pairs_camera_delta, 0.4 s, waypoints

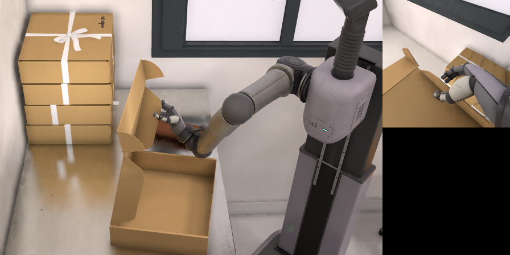R -115 -57 1846, -80 -24 -55, -19 -77 61, 32, tips 13 17 105, 20 62 105, 5 62 105, -8 34 56. Camera 1409, 5 -77 -63

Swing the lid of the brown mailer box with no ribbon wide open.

position x=+0 y=+0 z=+0 grip=-12 thumb thumb_x=+0 thumb_y=+7 thumb_z=-1 index index_x=+0 index_y=-5 index_z=+0 middle middle_x=+0 middle_y=-5 middle_z=+0 ring ring_x=+0 ring_y=+0 ring_z=+0
